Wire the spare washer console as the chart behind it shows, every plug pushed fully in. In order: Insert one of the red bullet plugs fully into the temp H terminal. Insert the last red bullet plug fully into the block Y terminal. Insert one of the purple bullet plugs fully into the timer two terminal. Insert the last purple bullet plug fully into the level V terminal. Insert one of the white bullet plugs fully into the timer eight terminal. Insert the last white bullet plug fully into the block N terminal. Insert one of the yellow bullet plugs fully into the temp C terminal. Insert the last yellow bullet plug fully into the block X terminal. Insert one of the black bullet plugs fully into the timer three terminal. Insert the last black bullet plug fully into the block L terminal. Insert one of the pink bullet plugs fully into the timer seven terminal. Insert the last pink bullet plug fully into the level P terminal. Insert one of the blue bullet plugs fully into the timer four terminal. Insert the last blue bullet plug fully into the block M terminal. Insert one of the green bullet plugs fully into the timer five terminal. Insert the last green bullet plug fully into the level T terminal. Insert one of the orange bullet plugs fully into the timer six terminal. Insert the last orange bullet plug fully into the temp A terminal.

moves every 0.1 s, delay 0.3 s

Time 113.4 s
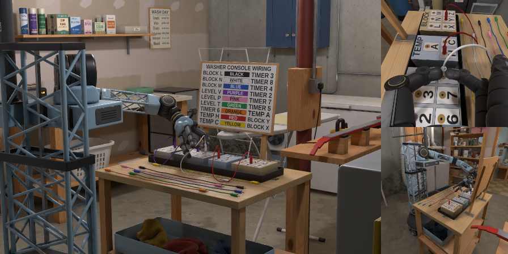C509 R512629877562559449436502423003t500484660i530606672m500511662r470594676e363566872

R500503499e501502500
R500503499e501502500
R500503500e501501500
R500504500e502502500
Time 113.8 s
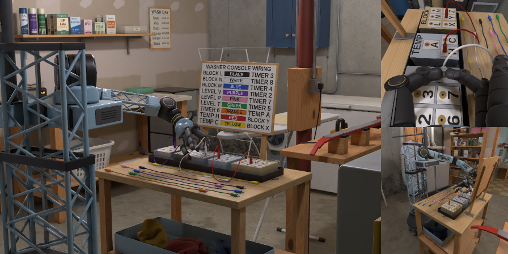C509 R512631877562559449436502423003t500484660i530607671m500511662r470594676e363565873

R500505500e501502500
R500505499t500516490m500476484
R500505499t500518488m500473481
R501504499t500520486m500470477
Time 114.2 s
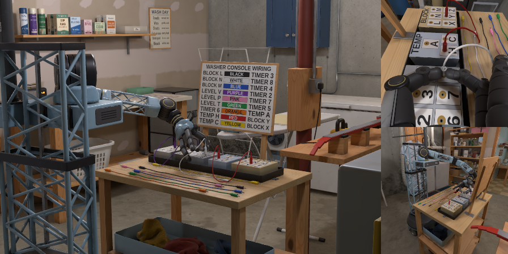C509 R512632877562559449436502423003t500484660i530607671m500511662r470594676e363566873

R500504500t500522484m500467474
Rt500524483m500465471
Rt500525482m500463469
R501503499
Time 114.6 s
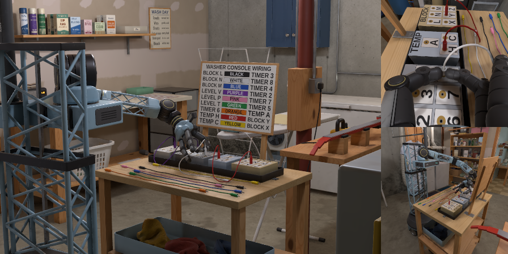C509 R512633877562559449436502423003t500484659i530607671m500511662r470594676e363566872

hold
Rt500522484i500503498m500466473r500503499
R500502499t500513490i500505496m500480485r500513494
R500501499t500501497i500513490m500499496r500525485
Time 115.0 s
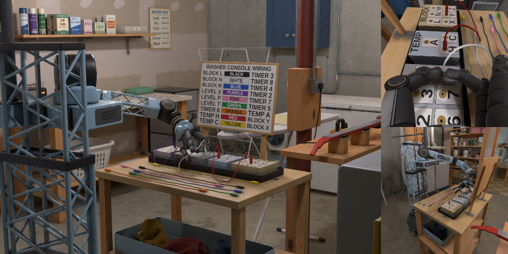C509 R512633877562559449436502423003t500485659i530607671m500511662r470594676e363566872

R500500499t500496499m500506498
R501497499t500496498i500512491m500507498r500516489
R502491498t500495500m500507500r500510492
R504488497t500498500m500503500
